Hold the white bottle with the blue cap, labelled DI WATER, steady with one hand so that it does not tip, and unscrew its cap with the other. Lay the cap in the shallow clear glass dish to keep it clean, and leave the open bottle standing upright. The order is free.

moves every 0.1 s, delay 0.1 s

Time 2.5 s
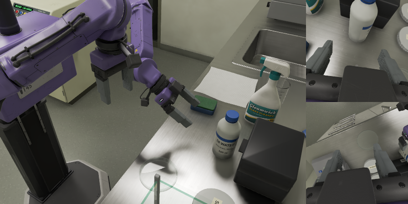C541 R481610376500600500574500568064e410588345 L537651400577557471464500407094e485580492

R519511495500548499500 L516525484497499493500
R515508496500538499500 L514519489
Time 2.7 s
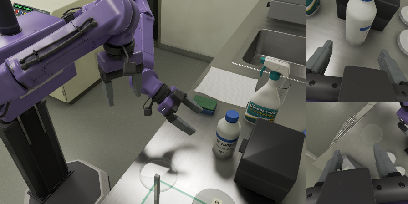C541 R485612375499600500593500537064e413590348 L540656397580552470465500406094e487585485

R510506498500526500500 L510513493
R506503499500514500497
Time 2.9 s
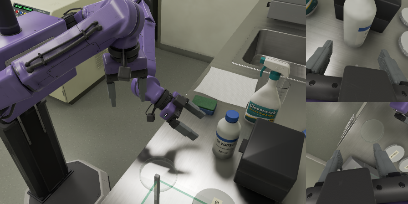C541 R487613374500600500598500520064e414591349 L542659395581551470465500406094e487588483

R503501500500506500497
R501500500499502500497
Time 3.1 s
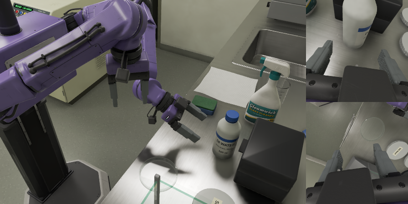C541 R488614374500600500599500515064e415591349 L543659395581550470465500406094e487588482

R500500500499501500497
R500500500500500500497
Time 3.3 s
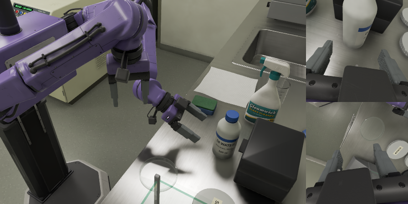C541 R488613374500600500599500515064e415591349 L543659395581550470465500406094e487588482

R500500500500500500497
hold
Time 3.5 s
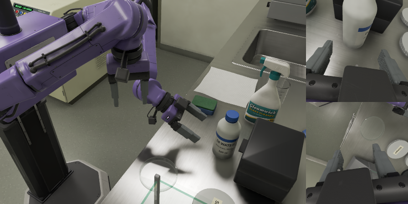C541 R488614374500600500599500515061e415591349 L543659395581550470465500406094e487588482

hold
R499500500500515500500 L507504498
R499500500500531500500 L515508496
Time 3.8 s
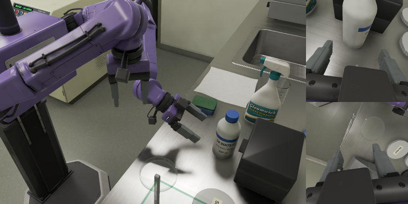C541 R488614374500600500599500515061e415591349 L543659395581550470465500406094e487588482

R500500500500549500500e500502499 L526513493
R500500500500561500500 L535515490
